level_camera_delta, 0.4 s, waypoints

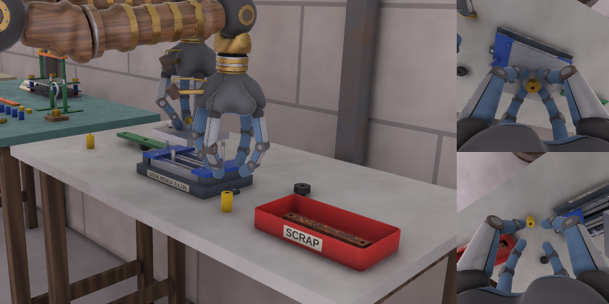R 5 297 980, -2 100 2, 48 -1 88, 61, tips 0 -34 180, 36 0 179, 0 46 179, -35 0 179. L -79 258 1170, -1 100 0, -95 -1 -33, 34, tips 0 27 178, 27 0 178, 0 -27 178, -27 0 178. Camera 392, 1 27 96, 100 -2 0

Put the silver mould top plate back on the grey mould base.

R500524494498495497477t500510497i489500497m500486497r512500497 L504528498499500498485t500480489i472500484m500529483r528500483
